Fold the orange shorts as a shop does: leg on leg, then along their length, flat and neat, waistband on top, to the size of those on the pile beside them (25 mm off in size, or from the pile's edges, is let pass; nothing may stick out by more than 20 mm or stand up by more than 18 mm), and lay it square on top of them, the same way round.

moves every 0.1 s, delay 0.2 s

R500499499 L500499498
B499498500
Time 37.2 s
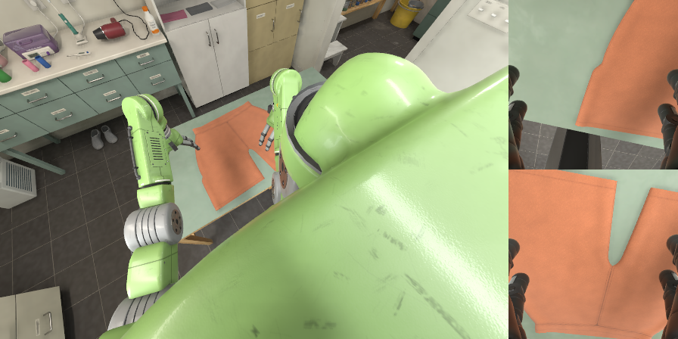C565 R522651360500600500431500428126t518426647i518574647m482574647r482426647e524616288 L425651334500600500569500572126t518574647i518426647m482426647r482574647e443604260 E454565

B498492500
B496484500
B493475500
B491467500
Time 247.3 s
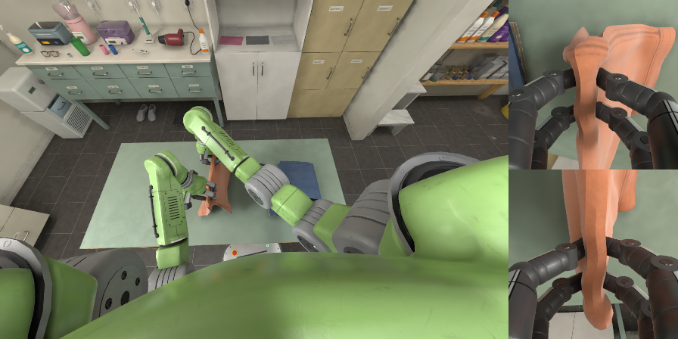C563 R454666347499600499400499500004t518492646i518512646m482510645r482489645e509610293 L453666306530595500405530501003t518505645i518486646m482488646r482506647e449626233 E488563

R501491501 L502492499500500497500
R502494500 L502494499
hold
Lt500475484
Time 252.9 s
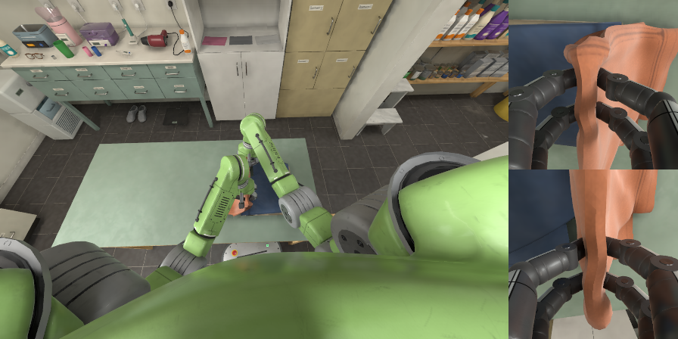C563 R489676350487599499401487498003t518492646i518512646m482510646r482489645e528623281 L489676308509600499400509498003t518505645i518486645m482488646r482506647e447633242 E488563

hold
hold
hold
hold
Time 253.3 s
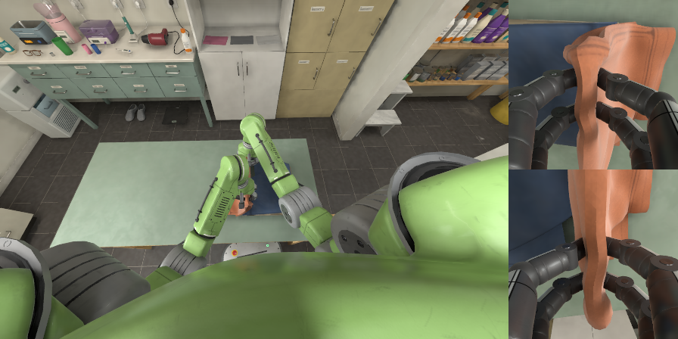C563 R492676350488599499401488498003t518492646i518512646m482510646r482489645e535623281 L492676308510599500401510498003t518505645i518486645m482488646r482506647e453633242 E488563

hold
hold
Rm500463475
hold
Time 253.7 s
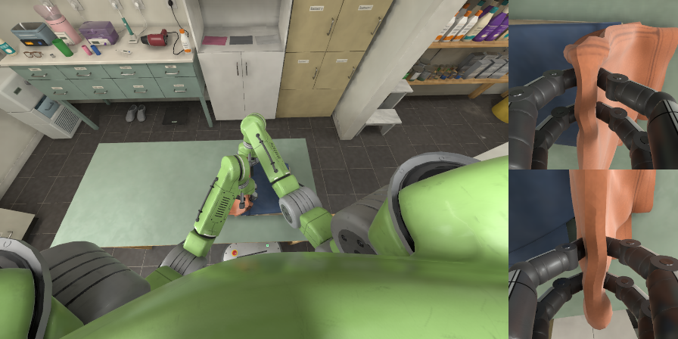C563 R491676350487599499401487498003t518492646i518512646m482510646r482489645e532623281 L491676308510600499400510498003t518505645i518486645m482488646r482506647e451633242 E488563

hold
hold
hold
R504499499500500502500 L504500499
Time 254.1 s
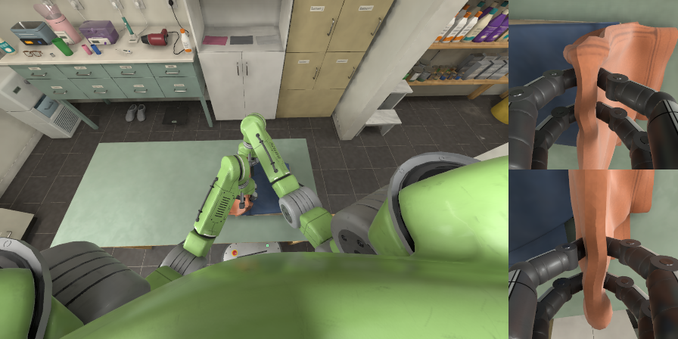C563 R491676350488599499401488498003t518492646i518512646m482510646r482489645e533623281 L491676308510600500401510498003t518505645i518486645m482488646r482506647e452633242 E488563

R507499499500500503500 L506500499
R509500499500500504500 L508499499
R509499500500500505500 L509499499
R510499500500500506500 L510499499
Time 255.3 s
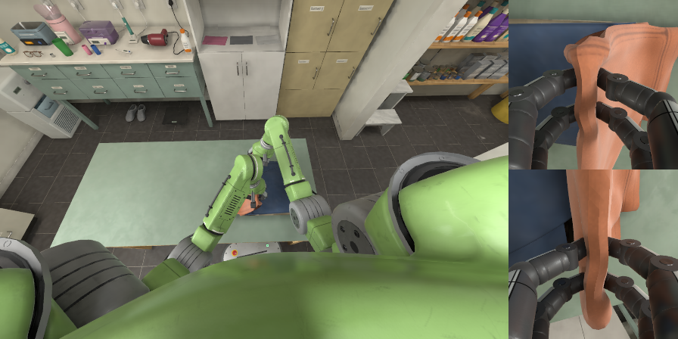C563 R501676350469595499405469498003t518493645i518512646m482511646r482490644e539625277 L501676309509600500400509498003t518505645i518486646m482488646r482506647e455634246 E488563

R514500500500500506500 L513499500
R514501499500500506500 L513501499
R514503499500500507500 L513503499
R514506500500500506500 L513505499
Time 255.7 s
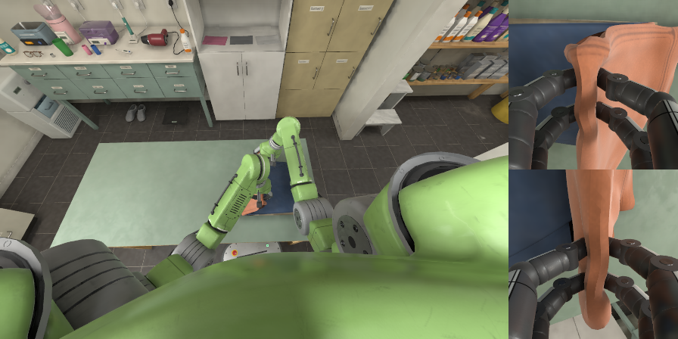C563 R508677350460592499408460498003t518493645i518512646m482511646r482490644e543626275 L507676309509600499400509498003t518505645i518486646m482488646r482506647e458634249 E488563

R514508500500500506500 L514507500
R513510500500500506500 L513510499
R514512499500500506500 L513511499
R514513499500500506500 L513512499
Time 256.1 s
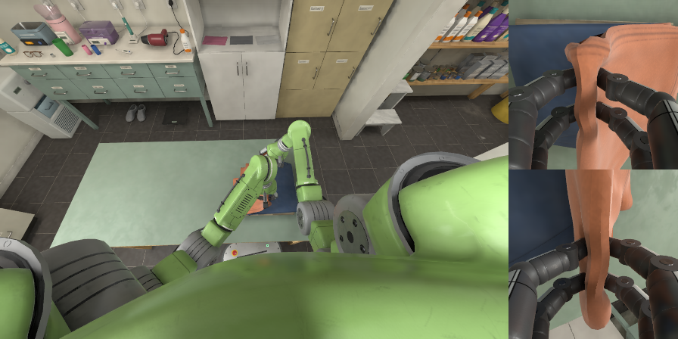C563 R513680351452588498412452498003t518493645i518512646m482511646r482490644e545627274 L513680309509600499400509498003t518505645i518486646m482488646r482506647e460634251 E488563

R514513499500500505500 L513513499
R514513500500500505500 L513513499500499499500
R513512499500500505500 L513511499
R513511499500500505500 L513510499
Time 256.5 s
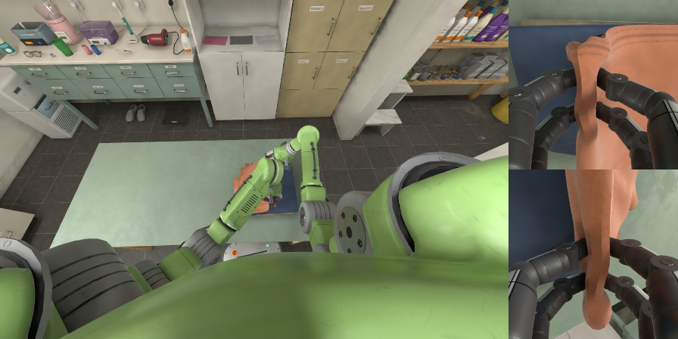C563 R519686351445584498417445498003t518493645i518512646m482511646r482490644e547629275 L518685309509600499400509498003t518505645i518486646m482488646r482506647e463635252 E488563

R514511499500500504500 L513510499
R514511499501500504500 L513510499
R513510500501500504500 L513510499
R512510499500500504500 L512510498
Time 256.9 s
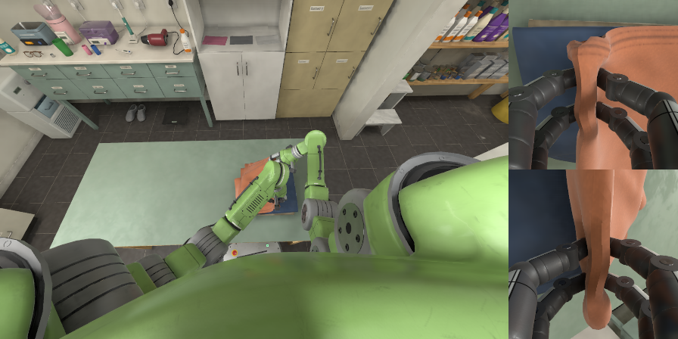C563 R524690351440580498420439498003t518493645i518512646m482511646r482491644e549630277 L524690310510600499400509498003t518505645i518486646m482488646r482506647e465636254 E488563

R512509500500501504500 L512509499
R512509499500501504500 L511509499
R512508499500500504500 L511508499
R511507499500500504500 L511507498
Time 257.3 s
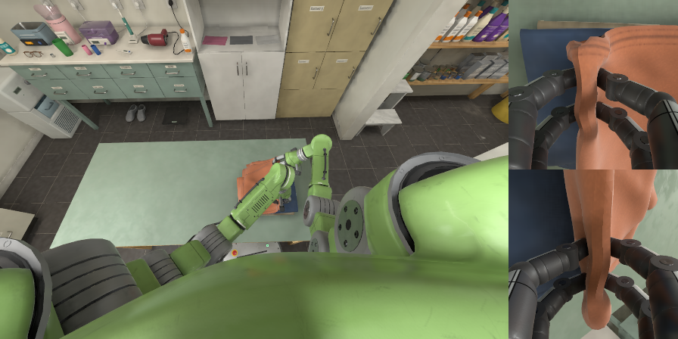C563 R529695351435576498424435498003t518493645i518512646m482511646r482491644e551631279 L529694310509600499400509498003t518505645i518486646m482488646r482506647e468635256 E488563

R511507499500500503500 L510506498
R511506499501500503500 L509506499
R510506499500500503500 L509506499
R509505500500500503500 L509504499
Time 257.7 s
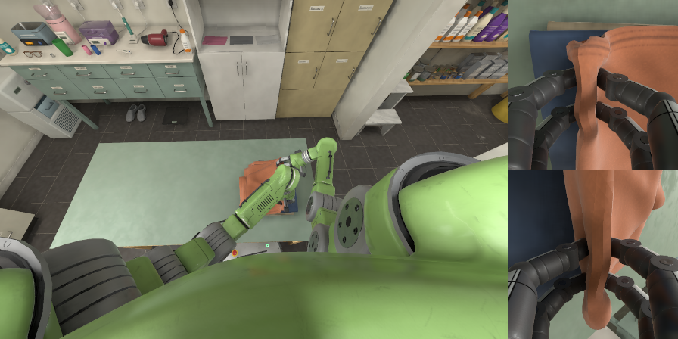C563 R533698351431573498427431498003t518493645i518512646m482511646r482491644e553631281 L533697310509600499400509498003t518505645i518486646m482488646r482506647e470635257 E488563

R508505499500500503500 L508504498
R508504499500500503500 L508504499
R507503499500500502500 L507504499
R504502499
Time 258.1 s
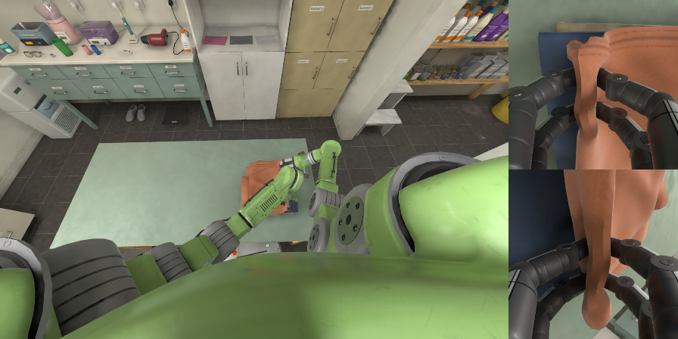C563 R538700351427569498431427498003t518493645i518512646m482511646r482491644e556631285 L537700310510600499400510498003t518505645i518486646m482488646r482506647e474634258 E488563

hold
L499499498
hold
R499498499
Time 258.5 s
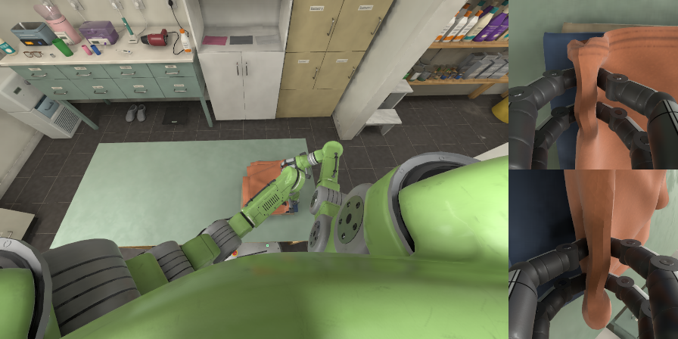C563 R539701351427568497432427498003t518493645i518512646m482511646r482491644e557631285 L538700310510600499400510498003t518505645i518486646m482488646r482506647e474634259 E488563

R500494499 L500495499
R500490499 L500491499
R500488500 L500488499
R499487499 L499487498
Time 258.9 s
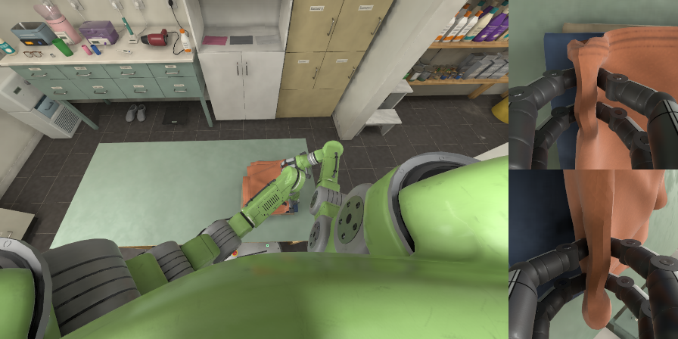C563 R539699351427568498432427498003t518493645i518512646m482511646r482491644e557631285 L538699310510600499401510498003t518505645i518486646m482488646r482506647e474634259 E488563

R499487499 L500487499
R500488499 L500488499
R500489499 L500489499
R500490499 L500490498
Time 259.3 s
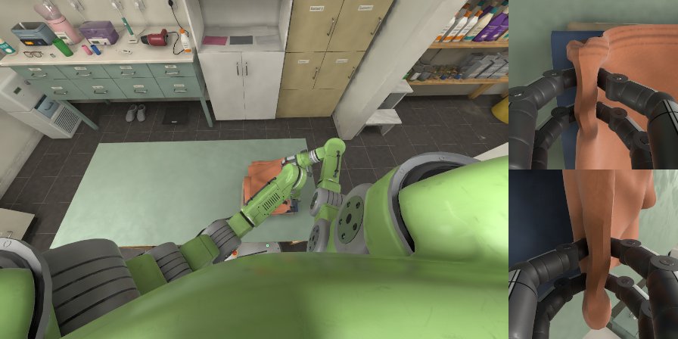C563 R539695351427569498431427498003t518493645i518512646m482511646r482491644e556630284 L538694310510599499401510498003t518505645i518486646m482488646r482506647e474633259 E488563

R500493499500500501500 L500493499
R501495500 L500496499
R501498499 L501499499
R502500499 L502501498
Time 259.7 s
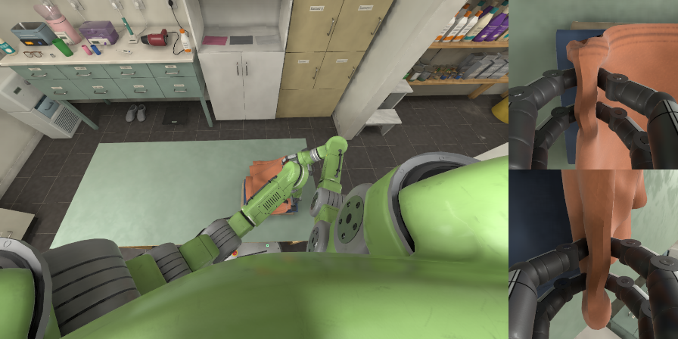C563 R539692351427568498432427499003t518493645i518512646m482511646r482491644e556629283 L539691310510600499401510498003t518505645i518486646m482488646r482506647e474633259 E488563

R502503499 L502503498
R503505499 L503504498
R504506499500500501500 L504506498
R504508499 L504508498
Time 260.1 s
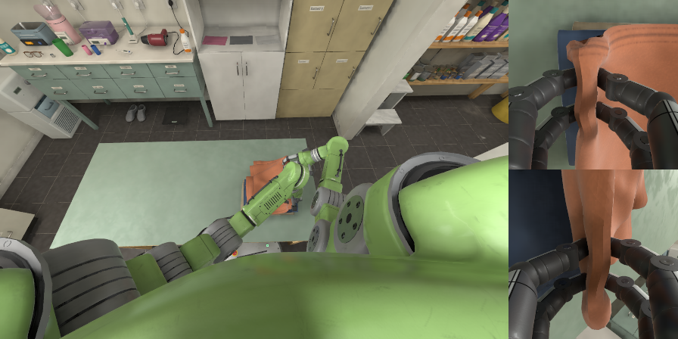C563 R540693351427568498432427498003t518493645i518512646m482511646r482491644e557629284 L540692310510600499401510498003t518505645i518486646m482488646r482506647e475633259 E488563

R504510499501500501500 L504510499
R504511499 L504511498
R505511499500500501500 L505512498
R504512499 L504512498
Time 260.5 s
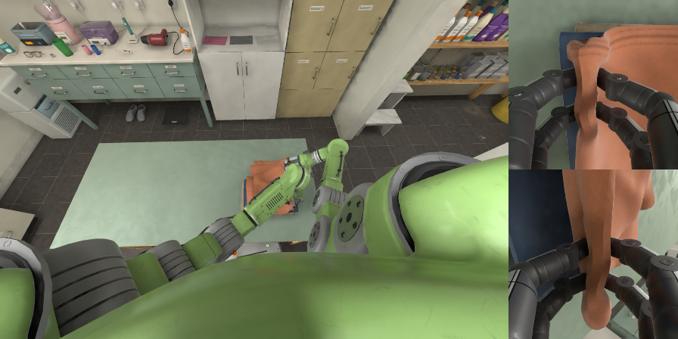C563 R542697351426567498433426498003t518493645i518512646m482511646r482491644e558629285 L541696310510600499400510498003t518505645i518486646m482488646r482506647e476633260 E488563

R504511499 L504511499
R503510499 L503510499
R502506499501501501500 L501506498
L500503498
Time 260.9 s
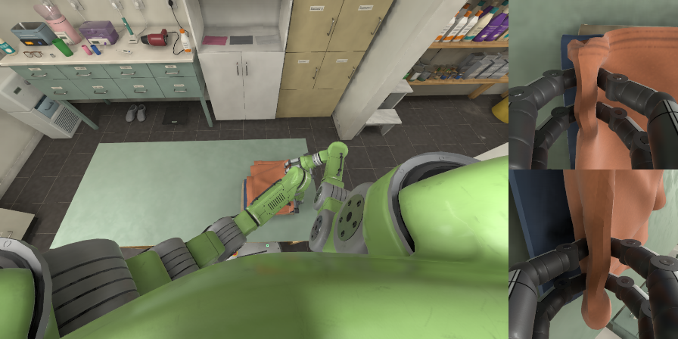C563 R544702351425566497434425498003t518493645i518512646m482511646r482491644e560630288 L543701310509600499400509498003t518505645i518486646m482488646r482506647e478633260 E488563

L499501498
R499499499500500499500
hold
R499499499
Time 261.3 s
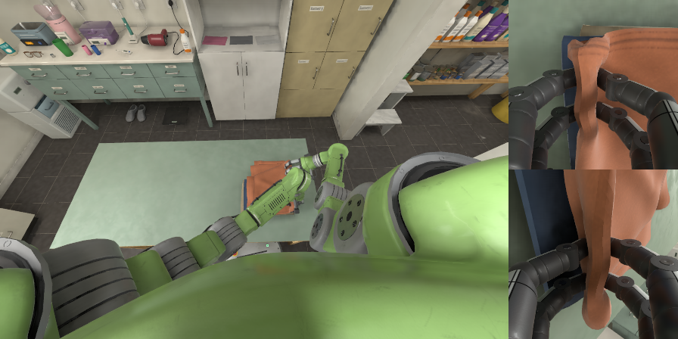C563 R544703351425566498434425498003t518493645i518512646m482511646r482491644e561630289 L544702310510600499401510498003t518505645i518486646m482488646r482506647e478633261 E488563

hold
Rt500524486m500463476r500531481
Rt500513492i500474485m500475485r500520489
R500498499t500494500i500497497m500498497r500499500
Rt500482501i500512500m500513500r500485502
R500497499t500481502i500516501m500516501r500482503
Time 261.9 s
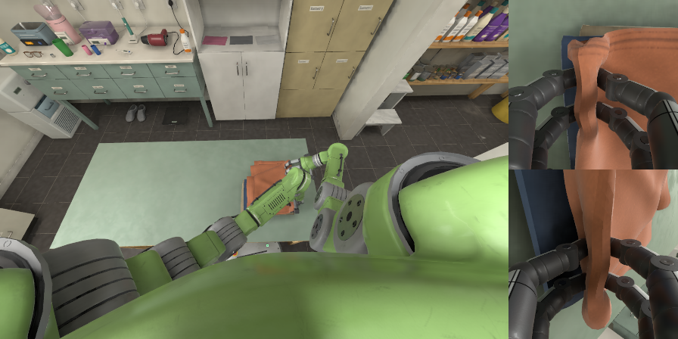C563 R544703351425566498434425498005t518491645i518512646m482512646r482490644e561630288 L544702310510600499401510498003t518505645i518486646m482488646r482506647e478633261 E488563

R500496499t500483501i500517501m500516501r500483502
R500496499t500494501i500508501m500508501r500492501
R501496499t501500500i500501500m500501500r500499500
Rt500503500
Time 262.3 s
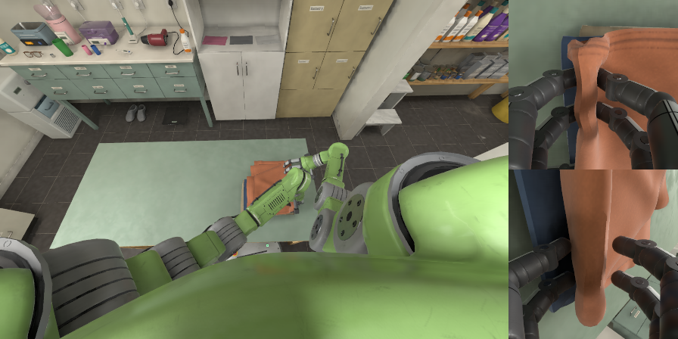C563 R545702351425566498434425498041t518471646i518528646m482528647r482472647e560630288 L544702309510600499401510498003t518505645i518486646m482488646r482506647e478633261 E488563

R500497499r500502500
R500497499t500504499i500494499m500494499r500506499
Rt500508498i500488497m500488497r500512497
Rt500509498i500487497m500487497r500513497
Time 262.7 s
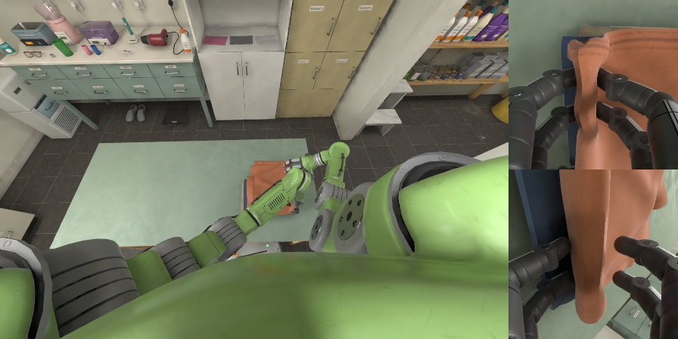C563 R545701351425566498434425498037t518474646i518526646m482526647r482473647e561630288 L544702309510600499401510498003t518505645i518486646m482488646r482506647e478633261 E488563

Rt500505499i500493498m500493498r500507498
Rt500502500i500498500m500498500r500502500
Rt500500501i500501501m500501501r500499501
Ri500502501
R501499499t500499501i500503501m500502501r500498501
R504499499t500495500i500507501m500507501r500494501
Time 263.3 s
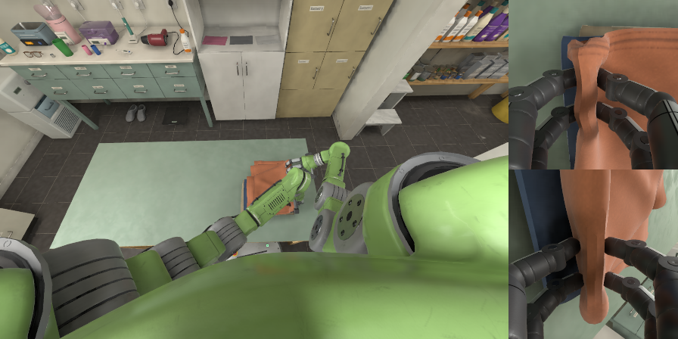C563 R545701351425566498434425498018t518482645i518516645m482516645r482483645e561630288 L544702309510600499401510498003t518505645i518486646m482488646r482506647e478633261 E488563

R507499499t500491501i500511502m500511502r500489502
R509499499t500491500i500511501m500511501r500489501
R510499499t500494501i500507501
R511498500500500500500
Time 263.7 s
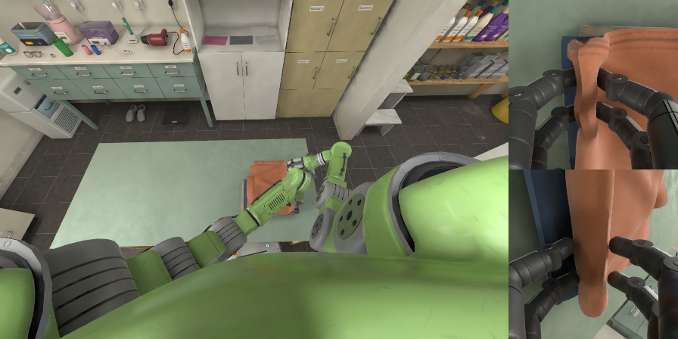C563 R547701351425566498434425498032t518475646i518524646m482523646r482476646e562629289 L544702309510600499401510498003t518505645i518486646m482488646r482506647e478633261 E488563

R511498500r500499500
R511499499
R512498500
R512497500
